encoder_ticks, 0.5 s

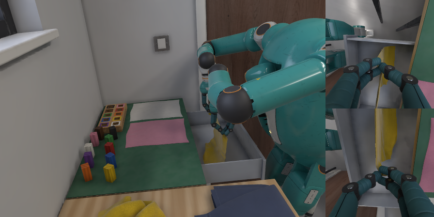R joints 59 61 -56 134 81 -96 82, 289 -183 893, -9 -1 -100, 100 -1 -9, 0, tips 0 -6 146, 12 6 147, -12 1 146. L joints 83 35 -75 120 -96 88 101, 289 19 893, -9 0 -100, 100 0 -9, 0, tips 0 6 146, 12 -5 147, -12 -3 147. Torso joints 482. Base. Camera 522 912 1415, 0 -91 -41, -99 5 -10
2724,2747,1415,3573,2974,956,2985,0,0,-6,146,12,6,147,-12,1,146,2989,2449,1193,3413,955,3051,3197,0,0,6,146,12,-5,147,-12,-3,147,482,0,0,2048

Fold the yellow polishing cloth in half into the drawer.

2775,2753,1448,3544,2995,938,2963,0,0,13,136,12,-8,140,-12,-11,140,3035,2464,1223,3383,971,3075,3165,0,0,-12,136,12,8,141,-12,10,140,482,0,0,2048
